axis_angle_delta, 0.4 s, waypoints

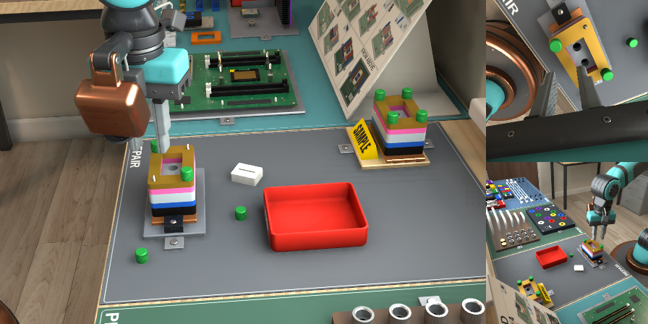R 490 256 103, 0 0 -100, 99 14 0, 27. Camera 851 -328 506, -31 78 -55, 94 35 -3

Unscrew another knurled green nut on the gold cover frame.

position: -1.1 3.5 -2.0; rotation: 0.01 0.00 -1.00 33.5
